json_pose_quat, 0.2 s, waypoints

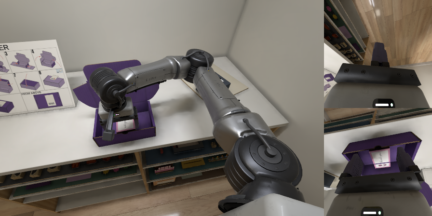R 408 -313 116, 0 0 -100, 86 51 0, 87. L 451 101 152, 0 0 -100, -3 100 0, 0. Base. Head -72 48. Camera 185 -75 529, 21 -64 -74, -95 -31 0
{"right": {"position": [0.408, -0.313, 0.116], "rotation": [0.000, 0.496, 0.868, -0.001], "gripper": 0.087}, "left": {"position": [0.451, 0.101, 0.152], "rotation": [0.000, -0.017, 1.000, -0.001], "gripper": 0.000}, "base": [0.000, 0.000, 0.000], "head": [-1.254, 0.836]}

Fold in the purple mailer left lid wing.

{"right": {"position": [0.408, -0.308, 0.116], "rotation": [0.000, 0.488, 0.873, -0.001]}, "base": [0.003, 0.002, -0.016]}
